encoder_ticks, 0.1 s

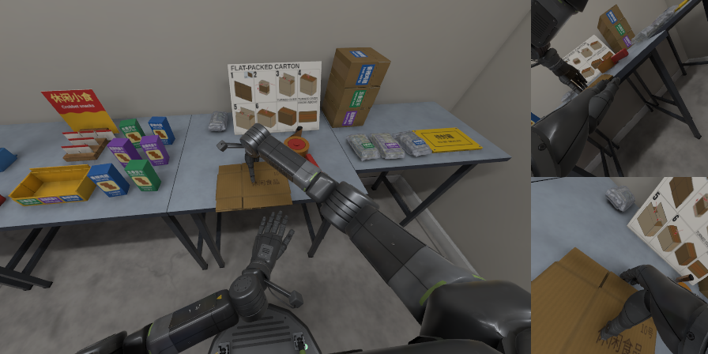R joints 61 2 -54 58 25 -75 43, 624 -14 822, -12 0 -99, 99 1 -12, 96, tips 15 -13 123, 21 106 124, 4 106 125, -13 107 122, -28 104 102. L joints 14 18 -72 113 -34 -61 62, 336 -72 751, 38 -20 -91, -84 35 -42, 29, tips 55 -104 74, 27 -143 97, 5 -153 102, -17 -143 100, -40 -121 88. Torso joints 285. Base. Head -6 46. Camera 94 -8 1373, 66 -7 -75, -11 -99 1
2740,2076,1439,2712,2327,1194,2535,96,15,-13,123,21,106,124,4,106,125,-13,107,122,-28,104,102,2213,2252,1232,3332,1663,1355,2758,29,55,-104,74,27,-143,97,5,-153,102,-17,-143,100,-40,-121,88,285,0,0,2048,1979,2570

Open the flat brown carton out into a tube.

2715,2093,1426,2755,2288,1217,2565,96,15,-12,123,21,106,124,4,106,125,-13,107,122,-28,104,102,2220,2250,1238,3321,1672,1363,2757,30,56,-104,74,27,-143,97,5,-153,102,-17,-146,96,-40,-123,85,285,0,0,2048,1979,2570
